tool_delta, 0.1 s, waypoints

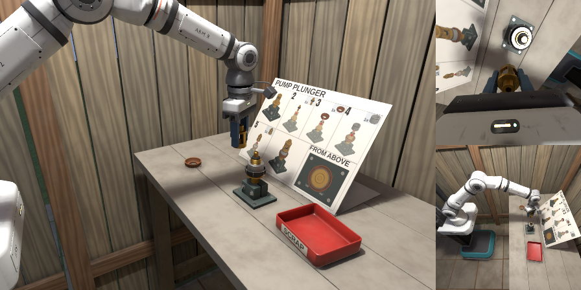R 58 316 778, 1 100 0, -52 0 -86, 41. Camera 463, 0 39 92, 100 1 0

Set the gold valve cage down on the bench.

R473485535500500516489
